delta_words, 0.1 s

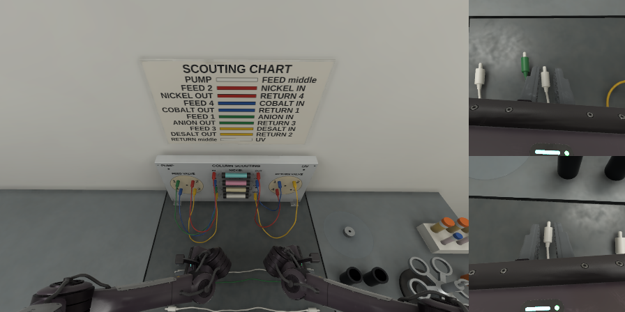R 261 803 189, 66 75 10, 14 1 -99, 19. L -192 801 185, -67 74 9, 13 -1 99, 19. Base. Head 0 48. Camera 852, 0 74 67, 100 0 0

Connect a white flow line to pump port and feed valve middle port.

R left 1 down 1 L right 0 E501500
